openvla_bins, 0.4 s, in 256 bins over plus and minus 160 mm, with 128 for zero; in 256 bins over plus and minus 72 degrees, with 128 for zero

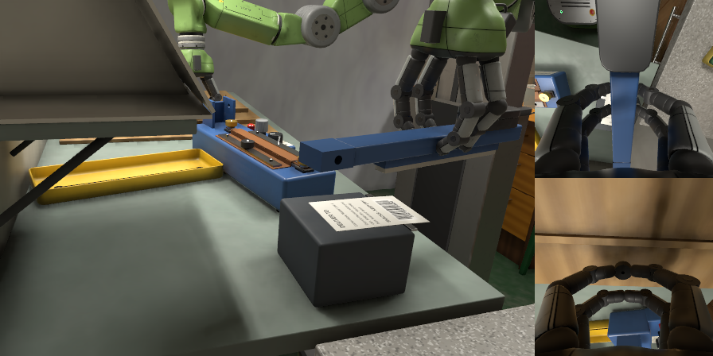R -167 -141 1078, 1 98 19, 93 -8 36, 16, tips 19 -17 130, 18 15 131, -18 7 127, -18 -6 127. L 196 -48 535, -5 94 35, 52 32 -79, 29, tips 18 22 146, 18 -23 146, -18 -23 146, -18 22 146. Base. Camera 292, 5 -94 -35

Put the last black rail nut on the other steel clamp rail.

139 113 109 129 116 123 2 128 128 128 128 128 128 128 128 128 128 128 128 128 128 128 128 128 128 29 128 128 128 128 128 128 128 128 128 128 128 128 128 128 128
